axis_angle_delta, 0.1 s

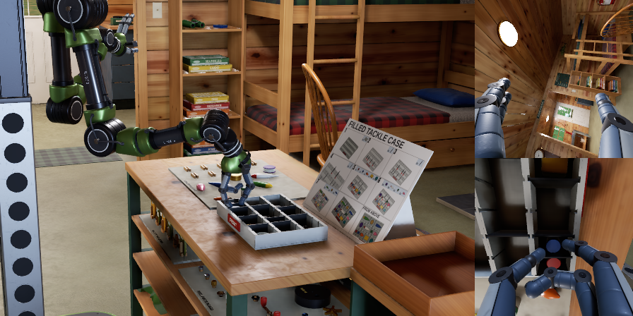R 458 -474 51, -3 -2 -100, -99 -11 3, 4, tips 0 -22 146, 12 21 147, -12 -22 97. L 410 587 433, 64 71 29, 19 22 -96, 126, tips 0 75 145, 12 -74 147, -12 -74 147. Base. Camera -250 -2331 718, 35 90 -26, 93 -36 1

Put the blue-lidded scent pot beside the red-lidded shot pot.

right position: 0.1 0.0 0.5; gripper: 0.7; thumb: 0.0 -0.3 -0.1; index: 0.0 0.0 0.0; middle: 0.0 0.0 0.0
left position: 0.0 0.0 0.0; rotation: 0.99 0.15 0.02 0.1; index: 0.0 0.0 0.0; middle: 0.0 0.0 0.0
base: 0.0 0.0 0.0
